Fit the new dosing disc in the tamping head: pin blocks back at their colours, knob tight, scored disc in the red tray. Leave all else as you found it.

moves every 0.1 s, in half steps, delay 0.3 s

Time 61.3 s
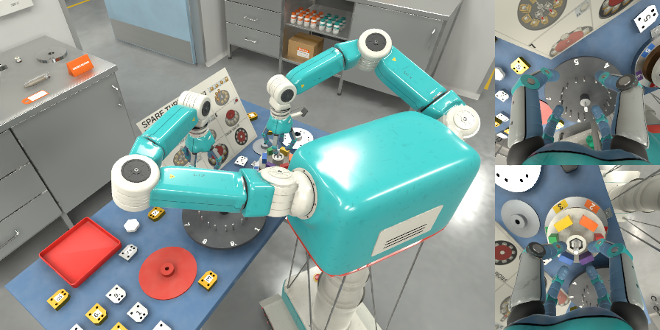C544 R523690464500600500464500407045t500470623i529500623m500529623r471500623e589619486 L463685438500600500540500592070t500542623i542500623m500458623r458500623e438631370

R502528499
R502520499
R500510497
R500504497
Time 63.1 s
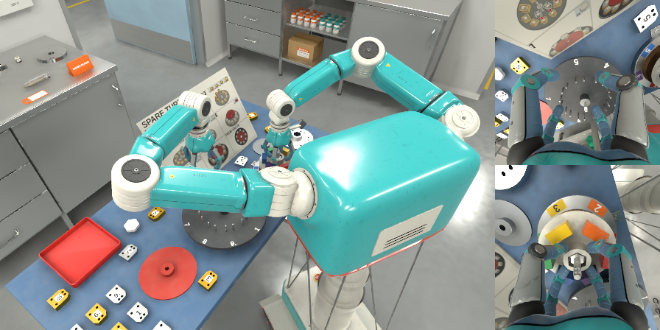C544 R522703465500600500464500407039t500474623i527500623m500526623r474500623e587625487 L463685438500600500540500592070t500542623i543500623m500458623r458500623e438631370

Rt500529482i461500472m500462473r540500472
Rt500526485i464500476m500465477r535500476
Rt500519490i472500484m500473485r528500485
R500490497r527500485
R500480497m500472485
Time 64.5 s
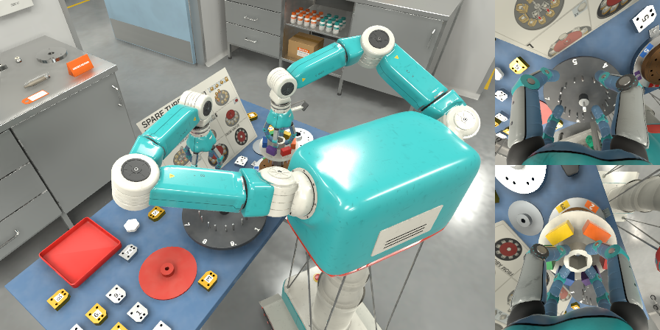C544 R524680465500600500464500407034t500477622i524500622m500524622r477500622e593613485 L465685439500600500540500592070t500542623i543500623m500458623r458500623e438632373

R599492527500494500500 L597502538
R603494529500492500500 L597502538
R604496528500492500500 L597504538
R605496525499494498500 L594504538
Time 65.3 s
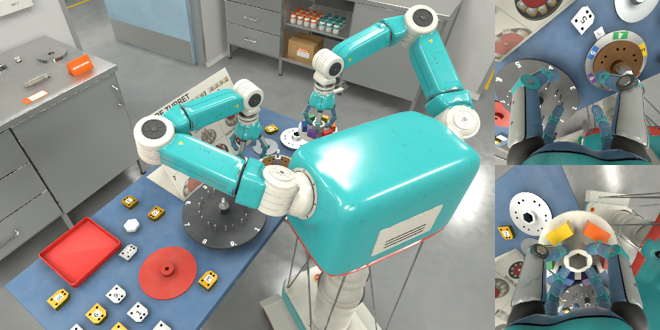C544 R561676476500600500473500404034t500477622i524500622m500524622r477500622e632608500 L503687455500600499540501592070t500542623i543500623m500458623r458500623e445635417

R596494509 L553514518
R579494507499496498500 L530526510
R555494504499496498500 L511544505
R536494501 L503554500
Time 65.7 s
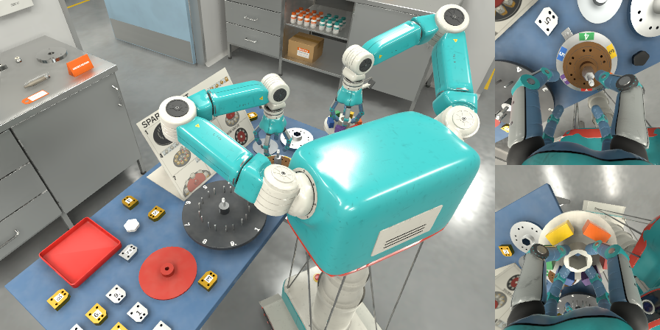C544 R584676480500600501478500402034t500477622i524500622m500524622r477500622e655609500 L520689463499600500540501592070t500542623i543500623m500458623r458500623e456635432

R519494499500498500500 L500546497
R509494499 L500530497
L500516497
L499506498
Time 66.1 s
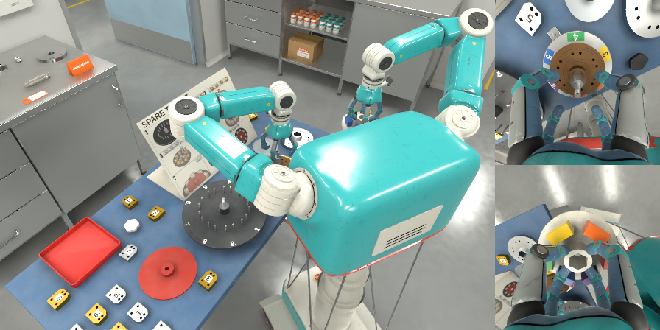C544 R595676481500600500480500402034t500477622i524500622m500524622r477500622e665611498 L523699464500600500540501592070t500542623i543500623m500458623r458500623e457641435

hold
hold
hold
hold
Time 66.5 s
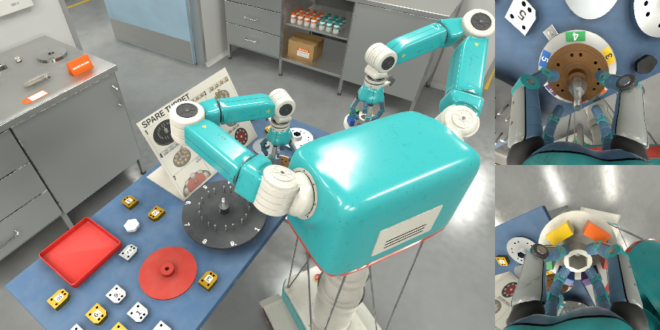C544 R596676481500600500480500402034t500477622i524500622m500524622r477500622e666611498 L522702464500600500540500592070t500542623i543500623m500458623r458500623e457643435

hold
L500500497t500495500i495500500m500505500r505500500
L502508499
L502524499t500495500m500505500r505500500
L500536497t500494500i495500500m500505500r505500500
L500540497t500495500i495500500m500505500r505500500
L502536499t500494500m500505500r505500500
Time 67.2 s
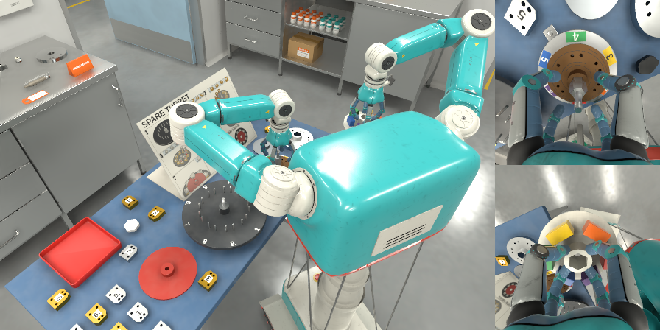C544 R596676481500600500480500402034t500477622i524500622m500524622r477500622e665611498 L522704464500600500540500592063t500538623i539500623m500462623r461500623e457645435

L502524499t500494500i496500500m500505500r505500500
L500512497t500494500i496500500m500505500r505500500
Rt500526485i462501473m501463474r536501475 L500502497t500494500i496500500m500505500r505500500
Lt500494500i496500500m500505500r505500500
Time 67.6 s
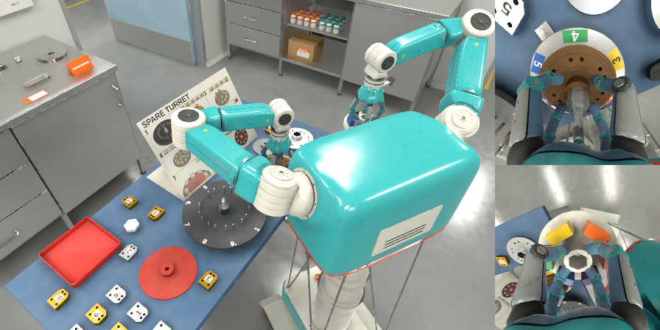C544 R596676481500600500480500402034t500477622i524500622m500524622r477500622e665611498 L523713464500600500540501592051t500532623i534500623m500467623r466500623e457650436

Lt500499499i496500500m500505500r505500500
Ri462501473m501463474r537501475 Lt500500499i496500500m500505500r505500500
Ri462501473m501463474r537501475 Li496500500m500505500r505500500
Ri462501473m501463474r537501475 Li496500500m500501500r505500500
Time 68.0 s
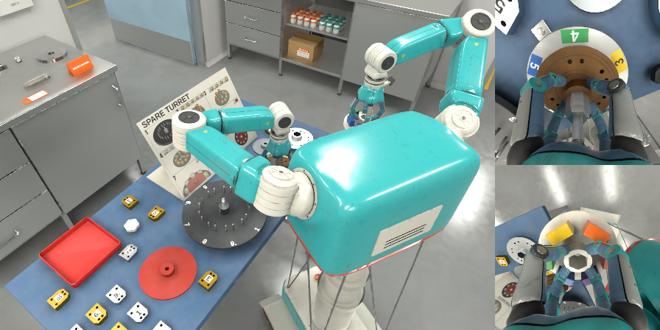C544 R596676481500600500480500402034t500477622i524500622m500524622r477500622e665611498 L523714464500600500540500592041t500526624i531500623m500472623r471500623e457650436

Ri462501473m501463473r536501475 Li496500500r500500499
Ri462501473m501463473r536501475 Lt500493498i492500497m500510496r509500496
Ri462501473m501463474r536501475 L500492497t500482493i476500489m500527487r525500487
Ri462501473m501463474r536501475 L502482499t500474486i466500478m500536476r536500477
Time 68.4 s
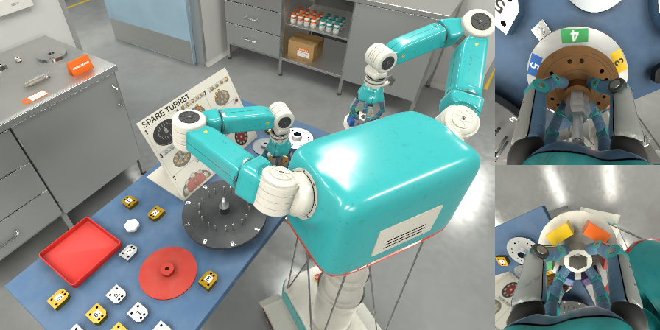C544 R596676481500600500480500402034t500477622i524500622m500524622r477500622e665611498 L523714464500600500540500592038t500527623i526500623m500475623r475500623e457650436

Ri462501473m501463474r536501475 L502454499t500478489i470500483m500531482r532500482
Ri462501473m501463474r536501475 L502420499t500475486i467500479m500534478r534500478
Ri462501473m501463474r536501475 L502392499t500473484i464500476m500537474r537500474
Ri462501473m501463474r536501475 L500372497t500472483i463500474m500538472r538500472
Ri462501473m501463474r536501475 L498378497e502436486
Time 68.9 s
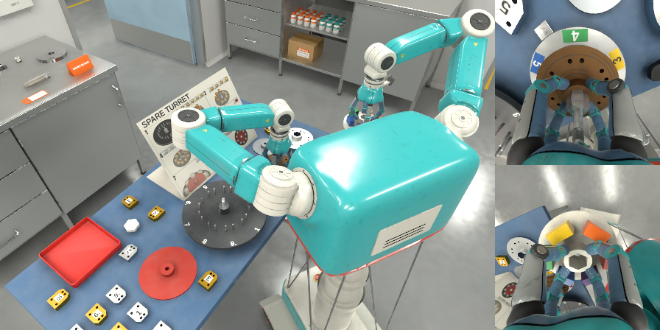C544 R595676482500600500480500402034t500477622i524500622m500524622r477500622e665612498 L522709464500600499540501592035t500525623i525500623m500477623r477500623e457649436

Ri462501473m501463474r536501475 L492400493502498499500e499448481
Ri462501473m501463474r536501475 L479432485500494500500e484466472
Ri462501473m501463474r536502475 L461454477500490500500e471476457
Ri462501473m502463474r536502475 L436472463500486500500e452486431
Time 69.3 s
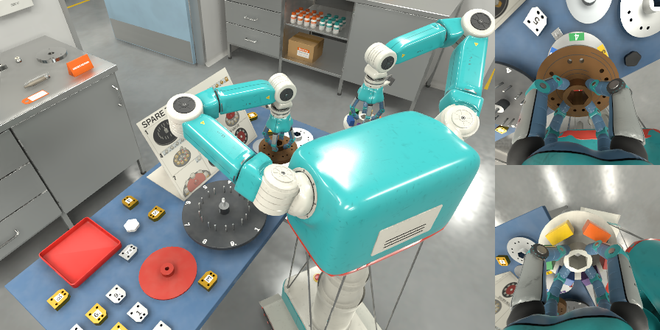C544 R596676482500600500480500402034t500477622i524500622m500524622r477500622e665611498 L522687463500600500540500592034t500525622i525500622m500477623r477500623e457636433

Ri462501473m502463474r536502475 L417480454501482502500e445490411
Ri462502472m502463473r536502475 L408484448500480500500e443498395
Ri462502472m502463473r536502475 L408482448500480500500e453494388
Ri462502473m502463474r536502475 L407482447500480500500e462494379
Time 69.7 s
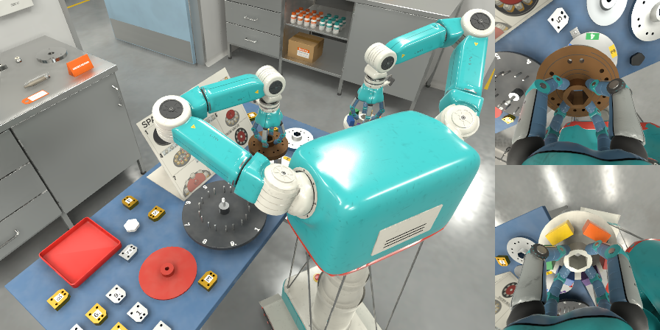C544 R596676482500600500480500402034t500477622i524500622m500524622r477500622e665611498 L511680458500600500532500595034t500525622i524500622m500477623r477500623e451631423

Ri462502473m502463474r536502475 L407482447501480502500e473494378
Ri462502473m502463474r536502475 L407482447501478502500e485492377
Ri462502473m502463474r536502475 L407482447498478501500e496490382
Ri462502473m502463474r536502475 L405482448498480501500e505490385
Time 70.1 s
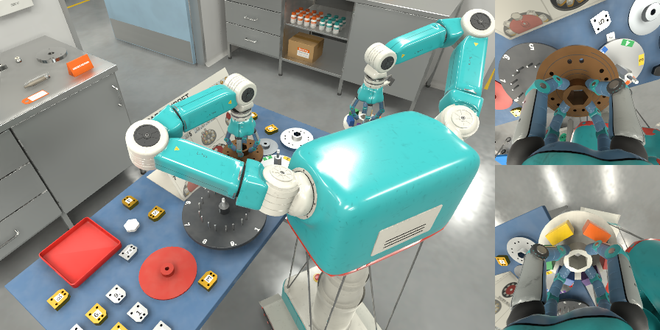C544 R595676482500600500480500402034t500477622i524500622m500524622r477500622e665611498 L490679447501600500517500599034t500525622i524500622m500477623r477500623e440631399

Ri462502473m502463474r536502475 L405484448501480502500e515490392
Ri462502473m502463474r536502475 L405486448501480502500e522490402
Ri462502473m502463474r536502475 L405486448500480500500
Ri462502473m502463474r536502475 L406488450500482500500
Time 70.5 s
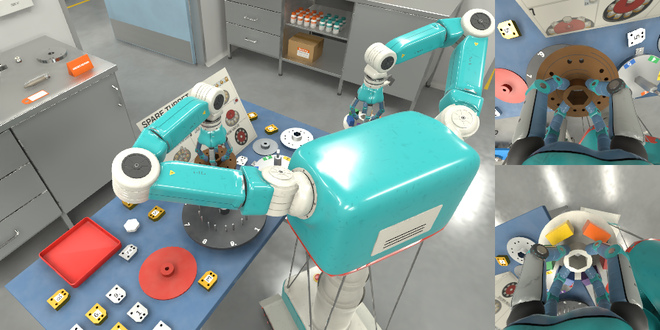C544 R595676482500600500480500402034t500477622i524500622m500524622r477500622e665611498 L467678434500600500499500600034t500525622i525500622m500477623r477500623e440629367

Ri462502473m502463474r536502475 L407490451500482503500
Ri462502472m502462473r536502475 L406492450500482503500
Ri462502473m502462473r536502475 L407492451501482502500
Ri462502473m502463473r536502475 L405494451500482500500
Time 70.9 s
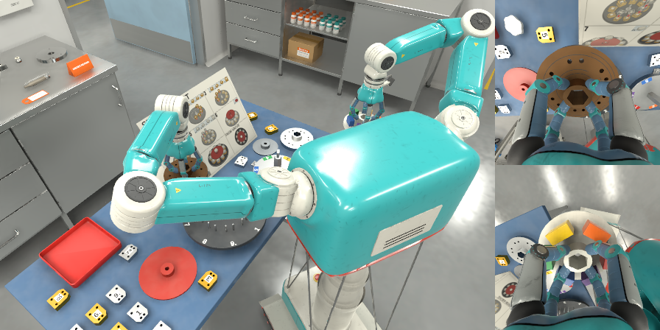C544 R595676481500600500480500402034t500477622i524500622m500524622r477500622e665611498 L446679423500600500485500599034t500525622i525500622m500477623r477500623e446627351

Ri462502473m502463473r536502475 L405496451500484500500
Ri462502472m502463473r536502475 L406498452501484502500e503504490
Ri462502472m502463473r536502475 L407500454500484503500
Ri462502473m502463473r536502475 L406500452500486503500
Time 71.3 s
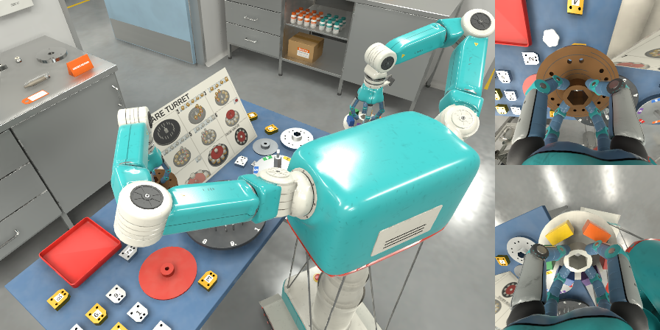C544 R595676481500600500480500402034t500477622i524500622m500524622r477500622e665611498 L424680413501600500472500596034t500525622i525500622m500477623r477500623e449625345

Ri462502473m502462473r536502475 L406502452500486500500
Ri462502473m502462473r536502475 L407502454500484500500
Rt500525486i462502473m502462473r536502475 L405502455500484503500
Ri462502473m502462473r536502475 L407502454500486503500
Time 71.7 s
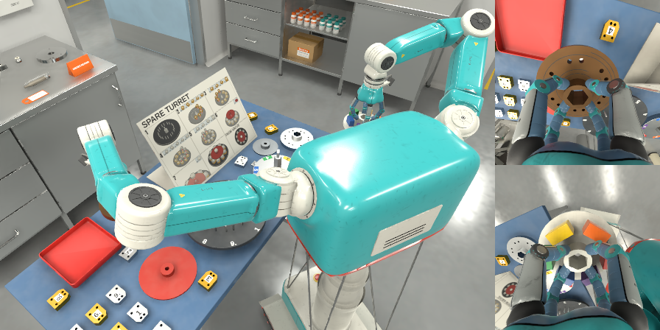C544 R595676481500600500480500402034t500477622i524500622m500524622r477500622e665611498 L403683402501600500461500592034t500525622i525500622m500477623r477500623e448627345

Ri462502472m502462473r536502475 L407502454501486502500
Ri462502472m502463473r536502475 L415510458501486502500
Ri462502472m502463473r536502475 L426518463500488503500
Ri462502473m502462473r536502475 L447530472498490501500
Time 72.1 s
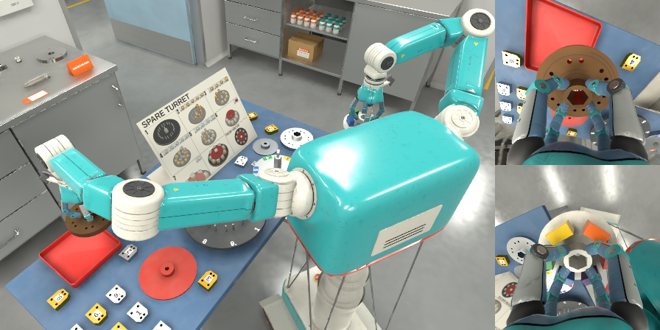C544 R595676481500600500480500402034t500477622i524500622m500524622r477500622e665611498 L382687392501600500451500587034t500525622i525500622m500477623r477500623e443630353

Ri462502472m502462473r536502475 L467538482500494500500
Ri462502472m502462473r536502475 L486534491
Ri462502472m502462473r536502475 L496520495
Ri462502472m502462473r536502475 L502504496
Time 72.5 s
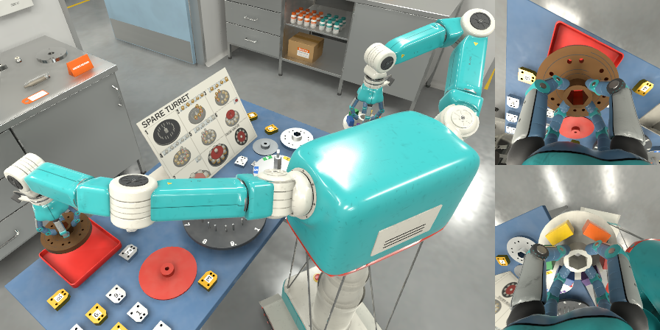C544 R595676481500600500480500402034t500477622i524500622m500524622r477500622e665611498 L369696387501600500445500584034t500525622i525500622m500477623r477500623e438638364

Ri462502472m502462473r536502475 L503492498
Ri462502472m502462473r536502475
Ri462502472m502462473r536502475
Ri462502472m502462473r536502475
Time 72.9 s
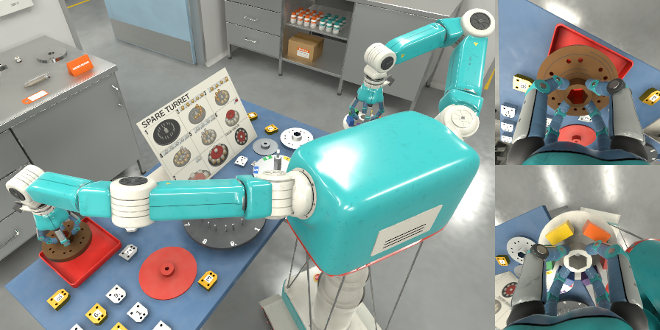C544 R595676481500600500480500402034t500477622i524500622m500524622r477500622e665611498 L368701386500600500445500584034t500525622i525500622m500477623r477500622e437640365

Ri462502472m502462473r536502475
Ri462502472m502462473r536502475
Ri462502472m502462473r536502475
Ri462502472m502462473r536502475
Ri462502472m502462473r536502475
Ri462502472m502462473r536502475
Ri462502472m502462473r536502476 L506488498
Ri462502472m502462473r536502476 L510494500
Ri462502472m502462472r536502475 L520510503
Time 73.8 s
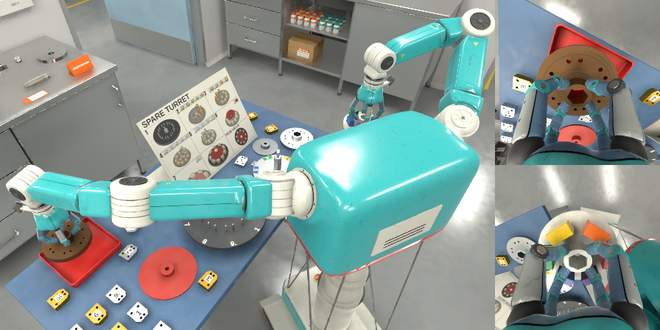C544 R595676481500600500480500402034t500477622i524500622m500524622r477500622e665611498 L368701386500600500445500584034t500525622i525500622m500477623r477500622e437640365

Ri462502472m502462472r536502475 L526526506
Ri462502472m502462472r536502475 L521538505
Ri462502472m502462473r536502476 L510538500501498502500
Ri462502472m502462473r536502476 L504530499
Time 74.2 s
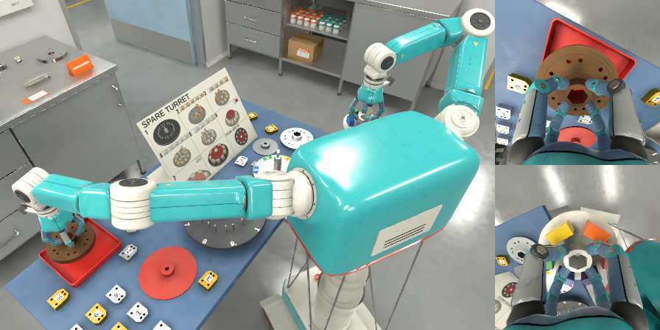C544 R595676481500600500480500402034t500477622i524500622m500524622r477500622e665611498 L371707387500600500445500584034t500525622i525500622m500477623r477500622e438639362

Ri462502472m502462472r536502475 L503514498
Ri462502472m502462472r536502475 L504500499
Ri462502472m502462472r536502475
Ri461502472m502462473r536502476
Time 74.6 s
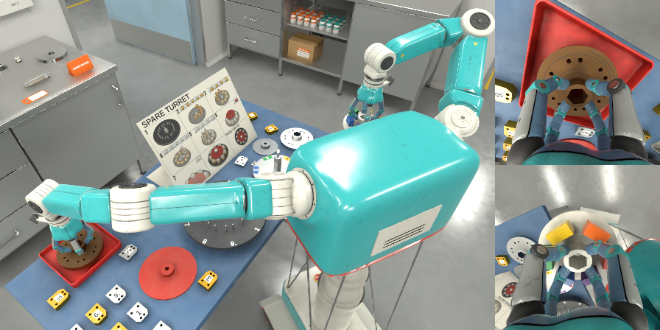C544 R595676481500600500480500402034t500477622i524500622m500524622r477500622e665611498 L372716387500600500444500583034t500525622i525500622m500477623r477500622e438642362

Ri461502472m502462473r536502476 L502488499
Ri461502471m502462472r536502475
Ri461502471m502462472r536502475
Ri461502471m502462472r536502475 L502500499t500479489i470500483m500531481r531500482
Ri461502472m502462473r536502476 Lt500492497i489500496m500512496r512500496
Ri461502472m502462473r536502476 L502496499t500501500i501500500m500499500r499500500
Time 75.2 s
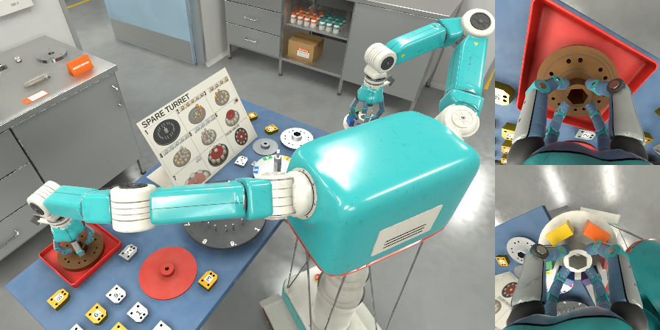C544 R595676481500600500480500402034t500477622i524500622m500524622r477500622e665611498 L372717387500600500444500583034t500524622i525500622m500477623r477500622e437642363

Ri461502471m502462472r536502475 L502492499t500502500i502500500m500498500r498500500
Ri461502471m502462472r536502475 L502482499t500503500i503500500m500497500r497500500
Ri461502471m502462472r536502475 L503456498t500504500i503500500m500497500r497500500
Ri461502471m502462472r536502475 L507430500t500512500i512500500m500486500r486500500
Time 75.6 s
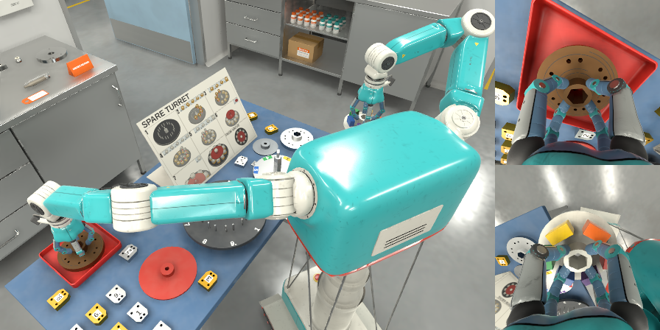C544 R596676481500600500480500402034t500477622i524500622m500524622r477500622e665611498 L372717387500600500444500583038t500526623i526500623m500475623r475500623e437642363

Ri461502471m502462472r536502475 L518418507500502500500t500513500i514500500m500484500r484500500
Ri461502471m502462472r536502475 L535418514r487500500
Ri461502471m502462472r536502475 L558432525500504500500t500505500
Ri461502472m502462472r536502476 L576450533500504500500
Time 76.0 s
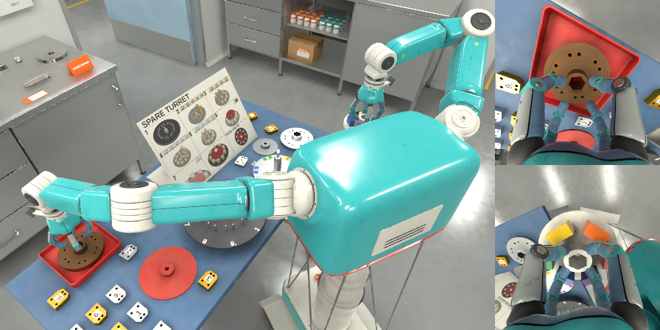C544 R596676481500600500480500402034t500477622i524500622m500524622r477500622e665611498 L374704388499600500445500583059t500537623i536500623m500465624r465500623e439636359

Ri461502472m502462472r536502476 L591466540500506500500m500499500
Ri461502472m502462472r536502476 L598476542500506497500e524482462
Ri461502472m502462472r536502476 L600480546500506497500
Ri461502472m502462472r536502476 L601480547502506499500
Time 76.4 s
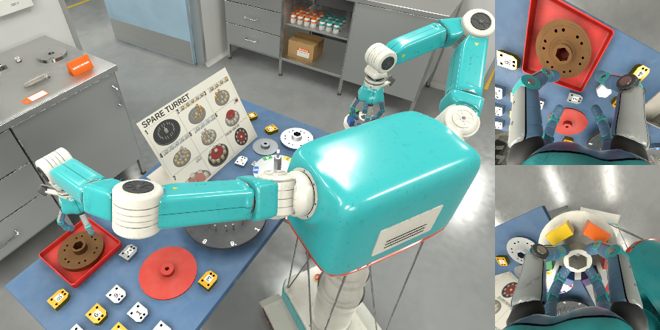C544 R596676481500600500480500402034t500477622i524500622m500524622r477500622e665611498 L390693395499600500448500585070t500542623i542500623m500458623r458500623e445628350

Ri461502472m502462472r536502476 L602480545500506500500
Ri461502472m502462472r536502476 L600482546499506498500
Ri461502472m502462472r536502476 L600484548500508497500
Ri461502472m502462472r536502476 L597486551502508499500
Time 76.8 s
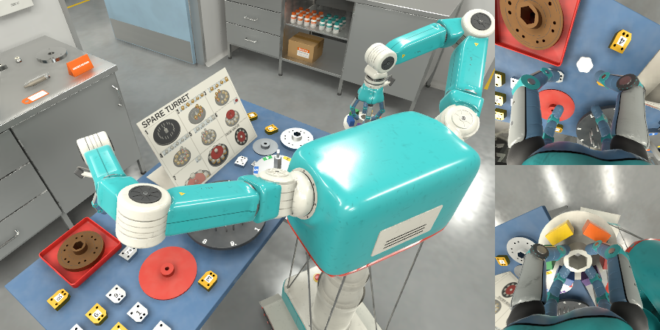C544 R596676481500600500480500402034t500477622i524500622m500524622r477500622e665611498 L411689405499600500451500587070t500542623i542500623m500458623r458500623e449626344

Ri461502471m502462472r536502476 L598486552502508499500
Rt500525487i461502471m503462472r536502476 L596488554500508497500
Ri461502471m503462472r536502476 L594490558499510498500
Ri461502471m503462472r536502476 L594492560500510500500
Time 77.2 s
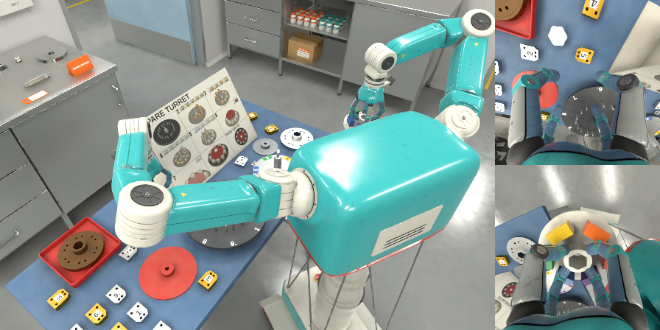C544 R596676481500600500480500402034t500477622i524500622m500524622r477500622e665611498 L433686417499600500456500590070t500542623i542500623m500458623r458500623e448626346

Ri461502471m503462472r536502476 L593494563502510499500
Ri461502471m503462472r536502476 L589496564502510499500e470516584
Rt500526486i461502471m503463473r536502476 L588496567502512499500
Ri461502471m503463473r536502476 L590498568500512500500
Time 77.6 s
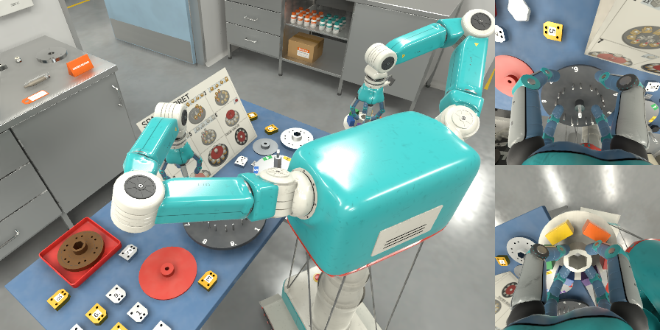C544 R596676481500600500480500402034t500476623i524500622m500524622r477500622e665611498 L453685430499600500463500593070t500542623i542500623m500458623r458500623e442629359

Ri461502471m503463473r536502476 L587502568499512498500
Ri461502471m503463473r536502476 L583502570500512497500
Ri461502471m503463473r536502476 L585502572502514499500e513510619
Ri461502471m503463473r536502476 L585502572500514500500e522510618
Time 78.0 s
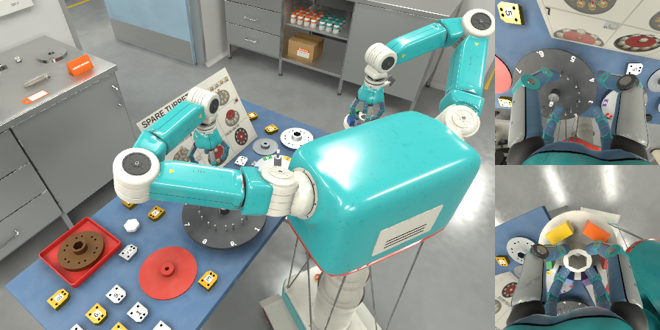C544 R596676481500600500480500402034t500476623i524500622m500524622r477500622e665611498 L472685445499600500472500596070t500542623i542500623m500458623r458500623e437633382

Ri461502471m503463473r536502476 L585502572500512500500e532510615
Ri461502471m503463473r536502476 L583502570502512499500
Ri461502471m503463473r536502476 L585502569502512499500
Ri461502471m503463473r536502476 L585502569502512499500
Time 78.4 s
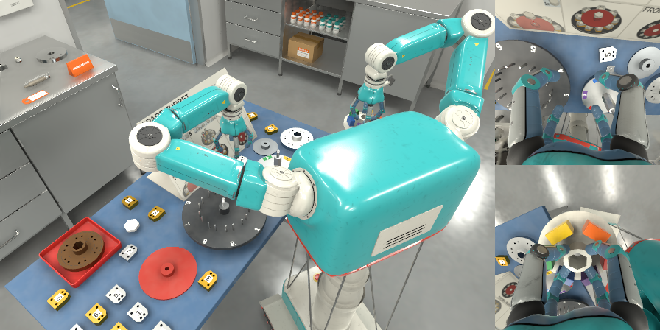C544 R596676481500600500480500402034t500476623i524500622m500524622r477500622e665611498 L490686462500600499481501598070t500542623i542500623m500458623r458500623e442636409

Ri461502471m503463473r536502476 L583502570500514500500
Ri461502471m503463473r536502476 L583502570501514502500
Ri461502471m503463473r536502476 L583502570503512500500
Ri461502471m503463473r536502476 L585502569502512499500
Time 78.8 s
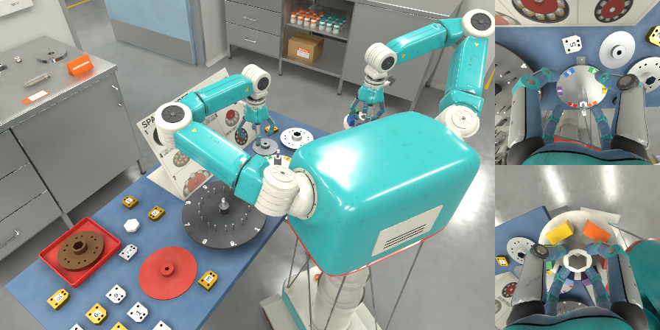C544 R596676481500600500480500402034t500476623i524500622m500524622r477500622e665612498 L509687478500600499491501600070t500542623i542500623m500458623r458500623e454638431

Ri461502471m503463473r536502476 L583502570502514499500
Ri461502471m503463473r536502476 L583504570502514499500
Ri461502471m503463473r536502476 L582508569502512499500
Ri461502471m503463473r536502476 L576518563503510500500
